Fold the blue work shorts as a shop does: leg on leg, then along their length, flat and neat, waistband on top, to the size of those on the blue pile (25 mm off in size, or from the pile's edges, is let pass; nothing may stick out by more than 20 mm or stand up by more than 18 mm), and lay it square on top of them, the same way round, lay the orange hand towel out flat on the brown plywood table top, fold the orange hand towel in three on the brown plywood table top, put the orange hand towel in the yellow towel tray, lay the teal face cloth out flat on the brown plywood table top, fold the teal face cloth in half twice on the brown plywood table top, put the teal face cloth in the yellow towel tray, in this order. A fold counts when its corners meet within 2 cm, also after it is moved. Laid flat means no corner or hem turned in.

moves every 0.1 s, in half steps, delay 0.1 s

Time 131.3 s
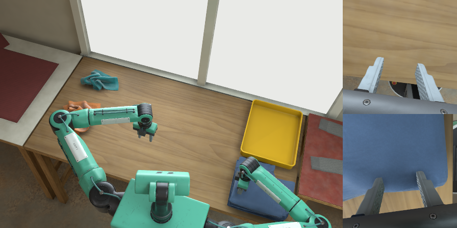C553 R601923453500600500467500406050e660867381 L481897507500600500594500466050e390841489

R496510500
R496512500
R494512500
R494512500
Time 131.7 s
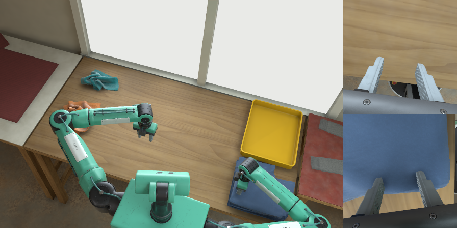C553 R600925453500600500467500406050e660868381 L481897507500600500594500466050e390841489

R492512500
R492512500502500500500
R492510500
R492510500
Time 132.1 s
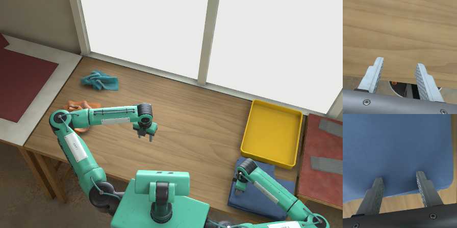C553 R599928454500600500467500406050e659869382 L481897507500600500594500466050e390841489

R490510502
R490510502
R490508502
R490506500
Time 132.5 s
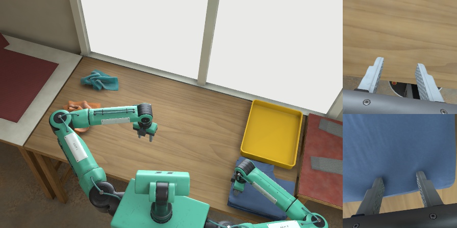C553 R597931454500600500467500406050e658871384 L481897507500600500594500466050e390840489

hold
R496502500
R496502500500500500500
hold
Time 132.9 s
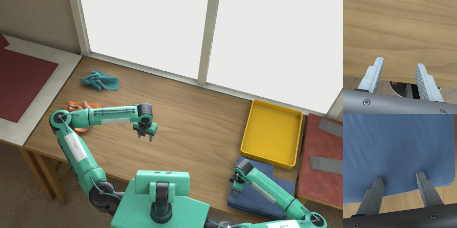C553 R596931455500600500467500406050e658871385 L481897507500600500594500466050e390841489

hold
hold
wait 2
R498496498
R498488500
